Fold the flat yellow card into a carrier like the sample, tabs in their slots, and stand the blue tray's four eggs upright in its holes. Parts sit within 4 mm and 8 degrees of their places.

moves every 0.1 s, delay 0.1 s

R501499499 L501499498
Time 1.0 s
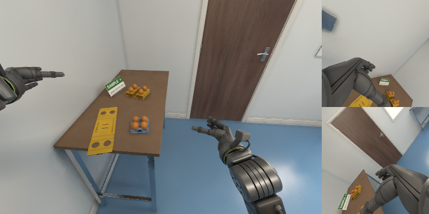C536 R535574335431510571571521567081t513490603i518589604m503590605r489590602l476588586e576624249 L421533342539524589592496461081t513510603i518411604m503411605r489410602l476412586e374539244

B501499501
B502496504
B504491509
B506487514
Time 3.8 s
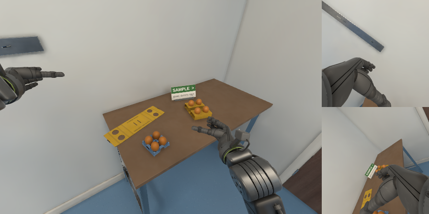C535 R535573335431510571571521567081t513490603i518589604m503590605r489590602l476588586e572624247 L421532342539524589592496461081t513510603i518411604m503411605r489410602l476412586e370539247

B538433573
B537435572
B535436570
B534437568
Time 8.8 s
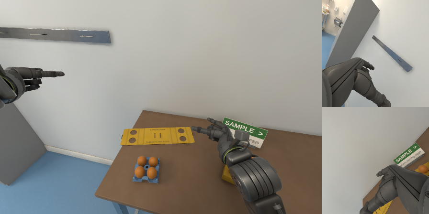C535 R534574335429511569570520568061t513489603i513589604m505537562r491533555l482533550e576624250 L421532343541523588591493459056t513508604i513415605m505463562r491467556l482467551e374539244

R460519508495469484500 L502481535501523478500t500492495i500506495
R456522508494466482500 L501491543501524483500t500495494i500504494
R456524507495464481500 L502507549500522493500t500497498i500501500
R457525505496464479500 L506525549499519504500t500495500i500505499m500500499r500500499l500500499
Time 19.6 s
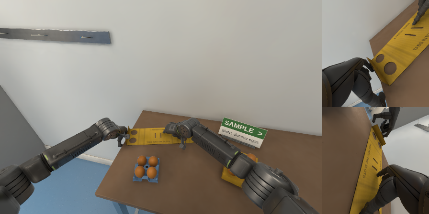C535 R514637382516589542410496543062t512488603i513588604m505537562r491533555l482533550e570591294 L451636371500600500494500400039t512496596i513426596m505463562r492466555l482467550e402588289

L499495502496504501500
L502492502495505501500
L507492503
Rt518520504 L511495502
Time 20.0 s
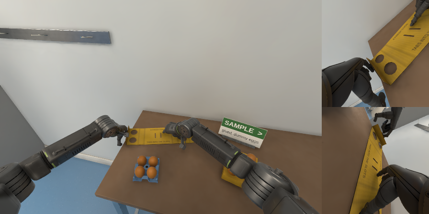C535 R514637382516589542410496543062t512488603i513589604m505537562r491533555l482533550e570591294 L451634371499600497490497401039t512496596i513426597m505463562r492466555l482467550e403587290

L514499502
L515504502500501500500i500500499
L516510502
L516514501
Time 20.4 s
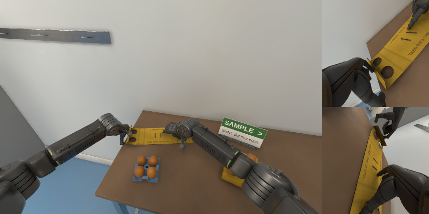C535 R515637382516589542410496542062t512488603i513589604m505537562r491533555l482533550e570591294 L455633372499600496489496401038t512496596i511426596m505463562r492466555l482467550e405587292

L513514500
L509511500i502499501
L505508500
Rt518519503 L499501500
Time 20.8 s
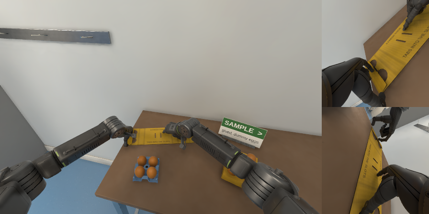C535 R514637382516589542410496543062t512489603i513589604m505537562r491533555l482533550e570591294 L459636372499600497489496401038t512496596i512426596m505463562r492466555l482467550e407589293

L492494500i502499501
Rt518518503 L485491500499499500500e488490497
Ri507486504 L479492501500498500500
L479499500501496500500
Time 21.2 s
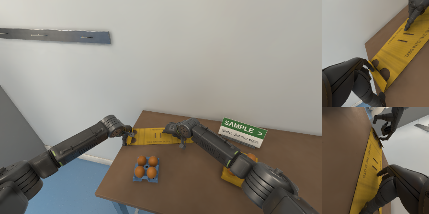C535 R514637382516589542410496543062t512488603i513589604m505537562r491533555l482533550e570591294 L456634371499600496489496401039t512496596i514425597m505463562r492466555l482467550e406588292

Rt518519503 L482507501503496500500i500501501
L488510501503496500500i499501500
hold
hold
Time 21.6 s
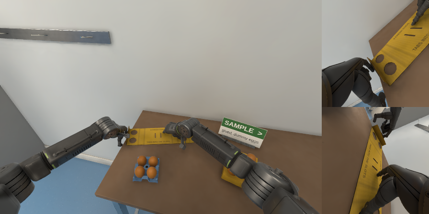C535 R514637381516589542410496542062t512488603i513589604m505537562r491533555l482533550e570591294 L451635371499600499493499400038t512496596i513426597m505463562r492466555l482467550e402587290

hold
hold
hold
Rt519519503
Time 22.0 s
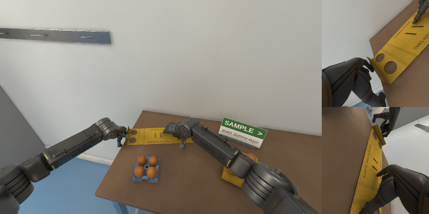C535 R514637381516589542410496542062t512488603i513589604m505537562r491533555l482533550e570591294 L450636371499600500494500400038t512496596i513426597m505463562r492466555l482467550e402588290

hold
L499501502
hold
hold
Rt518520503
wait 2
L503504501500500499500
L505506501501500499500
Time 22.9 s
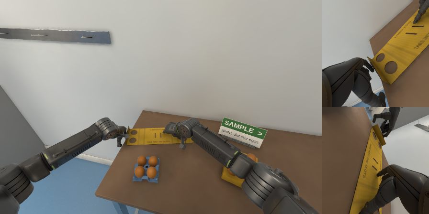C535 R514637381516589542410496542062t512488603i513589604m505537562r491533555l482533550e570591294 L450636372499600500494500400038t512496596i513426597m505463562r492466555l482467550e402587290

Rt517520504 L507506501
L506505501
L507504501
L506503501500501500500
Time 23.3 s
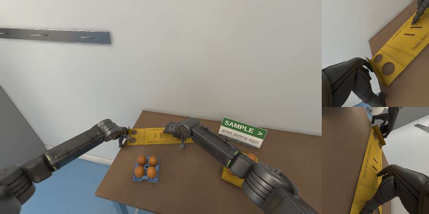C535 R514637381516589542410496542061t512489603i513589604m505537562r491533555l482533550e570591294 L452637372500600501494501400038t512496596i512426597m505463562r492466555l482467550e403588290

L504499501502506498500
L501495501504511495500
L499491502505516493500
L499488502506518491500
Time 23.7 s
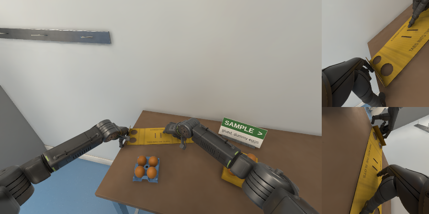C535 R514637381516589542410496542061t512489603i513589604m505537562r491533555l482533550e570591294 L453636372503600503487504401038t512496596i511426597m505463562r492466555l482467550e402589289

Rt518519503 L501486502508520490500
L503485503509522489500i502499500
Rt518519503 L506483504510523489500
Ri508487503 L510481505509523489500
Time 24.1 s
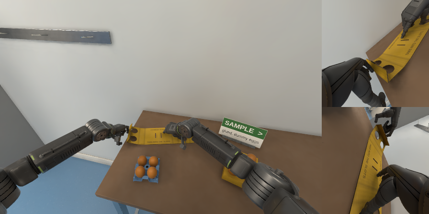C535 R515637382516589542409496542062t512488603i512588604m505537562r491533555l482533550e571591294 L453632372515598510467514407038t512496596i511426596m505463562r492466555l482467550e398586286

L516479505508522490500i503499501
Rt519520503 L521479506507521491500i503498501
L526482505506516493500
L529487505506510494500
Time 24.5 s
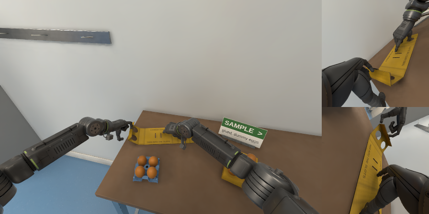C535 R514637381516589542409496542062t512488603i513588604m505537562r491533555l482533550e570591294 L458625374529595513448527419039t512496596i514426597m505463562r492466555l482467550e396584286

L527497504506505495500i499500500
Rt519520504 L524508503505503496500i498501500
L520518503505502496500
L516524503506502496500
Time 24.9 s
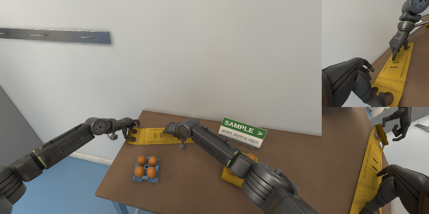C535 R514637381516589542409496542062t512489603i513589604m505537562r491533555l482533550e570591294 L466624375535592517444535425039t512496596i513426597m505463562r492466555l482467550e399586288

L514527503507503495500
Rt518519504i508486504 L512525503508504494500
L513519503507504494500
L516512502e512512501
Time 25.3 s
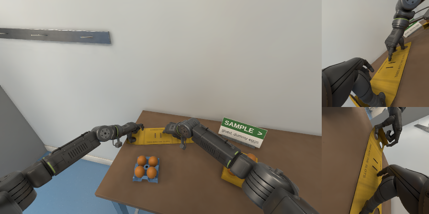C535 R514637381516589542409496542061t512489603i513589604m505537562r491533555l482533550e570591294 L471631376541589523444544430038t512496596i512426597m505463562r492466555l482467550e403592287

L515505501500500500500e505497507
Rt517518503 L511500501495497504500
L508497500491495507500
Rt518518503 L506495500489495508500
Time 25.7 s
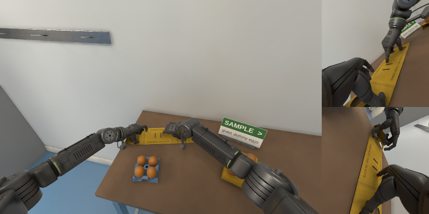C535 R514637381516589542409496542061t512489603i513588604m505537562r491533555l482533550e570591294 L476633376540589523444544430038t512496596i512426597m505463562r492466555l482467550e406593289

L507495501491496507500
L507497501493497505500
Rt519519503 L508498501494498505500
L508499501494498504500
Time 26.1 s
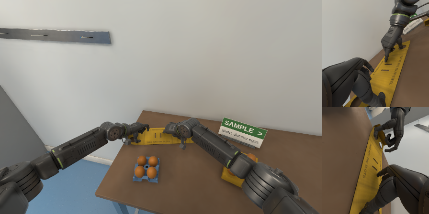C535 R514637381516589542409496542062t512488603i513588604m505537562r491533555l482533550e570591294 L478631375533593515444532423038t512496596i512426597m505463562r492466555l482467550e406589292

L508499502495498504500
L507501502496499503500
L505501502497499502500
hold
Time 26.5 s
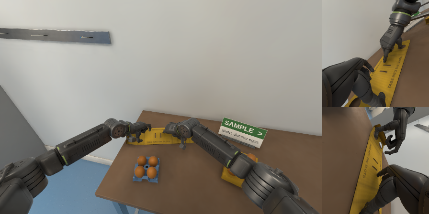C535 R514637381516589542409496542062t512488603i513588604m505537562r491533555l482533550e570591294 L480631375529595511444526421038t512496596i512426597m505463562r492466555l482467550e409588295

hold
Ri509487503
hold
Rt520520503
L498497500498497502500
L493490499494491505500
